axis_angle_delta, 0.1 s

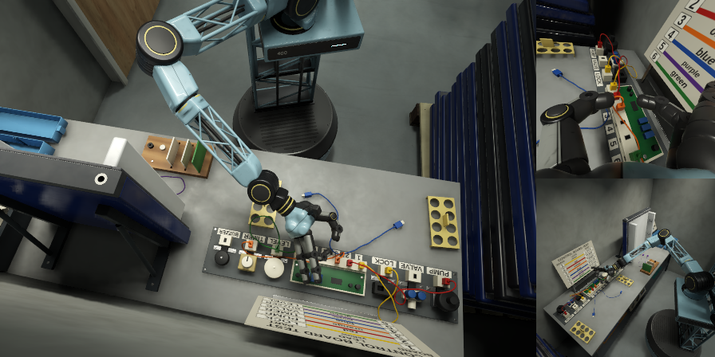R 857 -17 161, 66 65 -38, 75 -63 21, 33, tips 0 -29 158, 30 125 157, 0 27 160, -30 125 157. Base. Camera 993 -209 1140, -36 3 -93, 15 99 -3

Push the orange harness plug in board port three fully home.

position: 1.0 -0.7 -1.5; rotation: 0.21 0.38 0.90 8.9; gripper: 3.3; thumb: 0.0 0.0 0.0; index: 0.0 0.0 0.0; middle: 0.0 0.0 0.0; ring: 0.0 0.0 -0.1
base: 0.0 0.0 0.0
